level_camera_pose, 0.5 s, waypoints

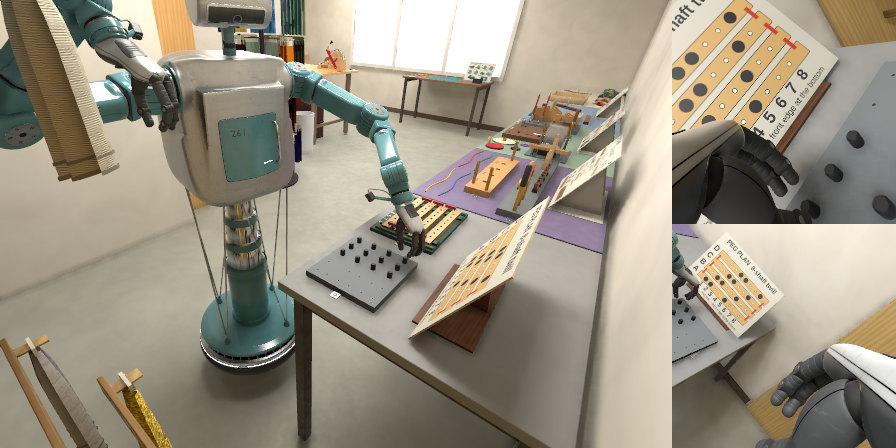R -328 163 638, 0 100 0, 88 0 -47, 33, tips 15 23 124, 24 71 125, 6 70 125. L 229 549 807, 0 100 0, -58 0 82, 25, tips 15 -27 125, 24 -67 126, 6 -67 126. Base. Camera 595, 2 50 86, 100 -4 0
R418541410500600500588500453033t500500500i500500500m500500500 L557637452500600500442500582025t500500500i500500500m500500500 B500500500

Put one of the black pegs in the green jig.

R418541410500600500588500452033 L557644452499600500442500582025
